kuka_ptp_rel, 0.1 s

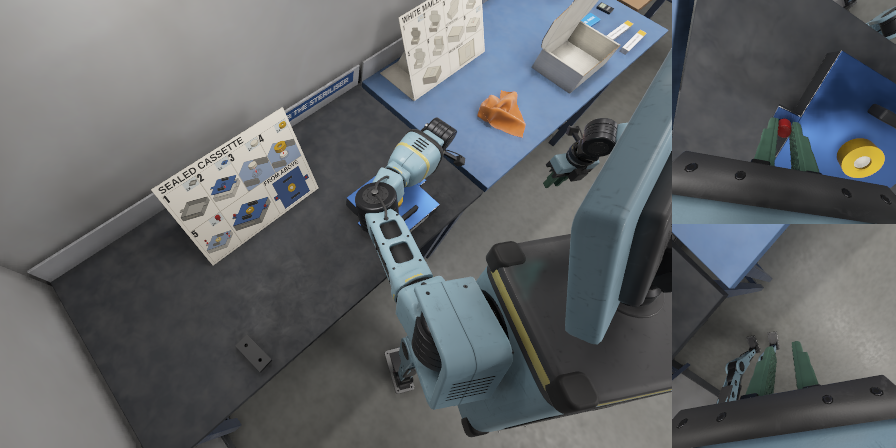R joints 115 56 -122 115 91 -69 -124, 395 -288 160, 0 0 -100, 2 -100 0, 22. L joints 78 10 -81 63 68 -86 -83, 531 58 78, 1 1 -100, -70 72 0, 16. Torso joints 513. Base. Camera -52 464 1089, 41 -9 -91, -18 -98 2

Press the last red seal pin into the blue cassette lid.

R: PTP_REL {A1 0.00, A2 -0.03, A3 0.02, A4 -0.05, A5 0.03, A6 -0.01, A7 -0.03}
L: PTP_REL {A1 -0.27, A2 -0.18, A3 -0.09, A4 -0.49, A5 -0.18, A6 0.36, A7 -0.23}
L: GRIP(0.3)
